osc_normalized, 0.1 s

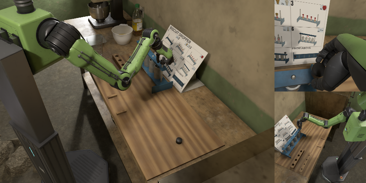R 600 -317 224, 14 24 -96, 51 -85 -14, 37, tips 14 21 125, 24 73 126, 7 73 125, -10 40 60. Base. Camera -378 -855 969, 60 45 -66, 60 -80 0

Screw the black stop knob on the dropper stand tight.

[0.002, 0.003, 0.000, -0.141, 0.084, 0.295, 0.18, 0.000, 0.000, 0.000, 0.000, 0.000, 0.000, 0.000, -0.011, 0.003, 0.000, 0.000, 0.006, 0.000, 0.000, 0.000]
